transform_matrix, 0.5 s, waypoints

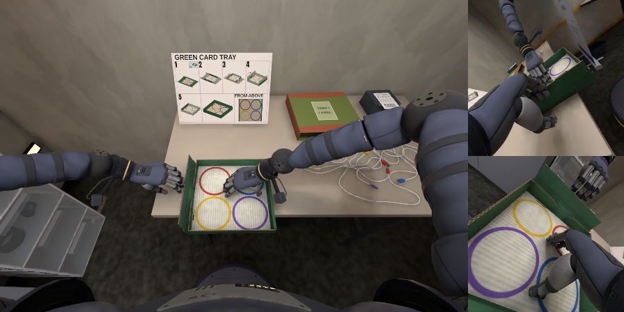R 417 -33 815, 2 2 -100, 0 100 2, 96, tips 16 -9 123, 21 106 124, 4 107 125, -12 107 121, -28 104 103. L 401 207 877, 1 -35 -94, 0 94 -35, 41, tips 15 -19 124, 21 -75 125, 4 -76 125, -12 -75 122, -27 -77 109. Base. Head 0 54. Camera 120 -1 1463, 58 0 -81, 0 -100 0
right matrix: -1.000 -0.005 0.016 0.417 -0.005 1.000 0.022 -0.033 -0.017 0.022 -1.000 0.815; gripper: 0.096; thumb: 0.016 -0.009 0.123; index: 0.021 0.106 0.124; middle: 0.004 0.107 0.125; ring: -0.012 0.107 0.121; little: -0.028 0.104 0.103
left matrix: -1.000 -0.004 0.012 0.401 -0.008 0.936 -0.351 0.207 -0.010 -0.351 -0.936 0.877; gripper: 0.041; thumb: 0.015 -0.019 0.124; index: 0.021 -0.075 0.125; middle: 0.004 -0.076 0.125; ring: -0.012 -0.075 0.122; little: -0.027 -0.077 0.109
base: 0.000 0.000 0.000
head: 0.000 0.948

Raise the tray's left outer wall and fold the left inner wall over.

right matrix: -1.000 -0.010 0.002 0.415 -0.010 1.000 -0.007 -0.036 -0.002 -0.007 -1.000 0.804; thumb: 0.017 -0.008 0.123; middle: 0.004 0.107 0.126; little: -0.028 0.105 0.102
left matrix: -1.000 -0.007 0.004 0.402 -0.008 0.944 -0.330 0.157 -0.001 -0.330 -0.944 0.870; gripper: 0.043; middle: 0.004 -0.079 0.126
